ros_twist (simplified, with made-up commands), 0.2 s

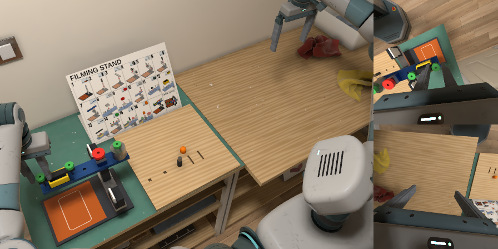R 683 -398 348, 0 0 -100, 0 100 0, 128. L 558 568 260, 0 -1 -100, 17 98 -1, 35. Camera -92 431 1123, 57 -30 -76, -44 -90 2

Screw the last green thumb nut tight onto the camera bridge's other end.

right_twist: {linear: {x: 0.000, y: 0.000, z: 0.000}, angular: {x: 0.00, y: 0.00, z: 0.00}}
right_gripper: {position: 0.128}
left_twist: {linear: {x: -0.001, y: -0.002, z: 0.002}, angular: {x: 0.00, y: 0.01, z: 2.07}}
left_gripper: {position: 0.035}
